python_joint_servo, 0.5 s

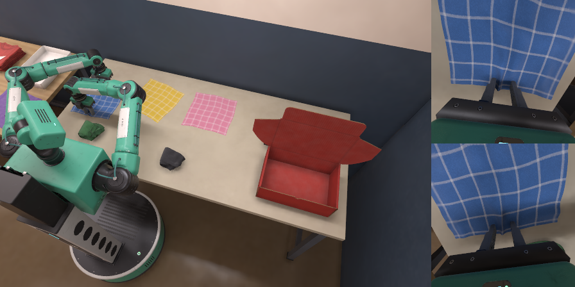R joints 106 -14 -104 79 110 -76 86, 465 229 833, -2 0 -100, 5 -100 0, 32. L joints 100 37 -103 80 99 -85 -134, 687 243 833, -1 0 -100, -7 100 0, 32. Torso joints 464. Base. Camera -249 -738 2019, 52 15 -84, 30 -95 1
right.servo_j([1.847, -0.248, -1.807, 1.378, 1.914, -1.331, 1.500])
right.gripper.move(0.032)
left.servo_j([1.739, 0.642, -1.790, 1.397, 1.726, -1.481, -2.338])
left.gripper.move(0.032)
torso.move(0.464)
base.move(0.000, 0.000, 0.000)

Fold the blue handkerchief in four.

right.servo_j([1.843, -0.248, -1.811, 1.380, 1.909, -1.325, 1.498])
right.gripper.move(0.026)
left.servo_j([1.735, 0.641, -1.792, 1.392, 1.727, -1.483, -2.343])
left.gripper.move(0.026)
